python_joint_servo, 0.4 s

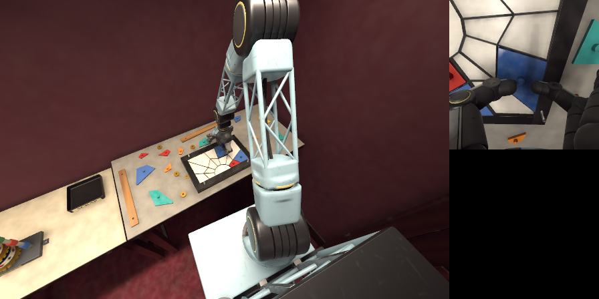R joints 15 36 8 122 -11 19 -9, 611 -76 896, 6 1 -100, 98 18 6, 21, tips 0 -24 157, 30 120 161, 0 21 160, -30 120 161. Torso joints 561. Base. Head -24 52. Camera 9 173 1706, 57 -25 -79, -40 -92 0
arm.servo_j([0.258, 0.624, 0.134, 2.131, -0.193, 0.338, -0.151])
arm.gripper.move(0.021)
arm.move_thumb(0.000, -0.024, 0.157)
arm.move_index(0.030, 0.120, 0.161)
arm.move_middle(0.000, 0.021, 0.160)
arm.move_ring(-0.030, 0.120, 0.161)
torso.move(0.561)
base.move(0.000, 0.000, 0.000)
head.move(-0.412, 0.905)

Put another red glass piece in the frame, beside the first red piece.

arm.servo_j([0.155, 0.674, -0.014, 1.905, 0.008, 0.528, 0.238])
arm.gripper.move(0.019)
arm.move_thumb(0.000, -0.023, 0.158)
arm.move_index(0.030, 0.124, 0.157)
arm.move_middle(0.000, 0.020, 0.160)
arm.move_ring(-0.030, 0.124, 0.157)
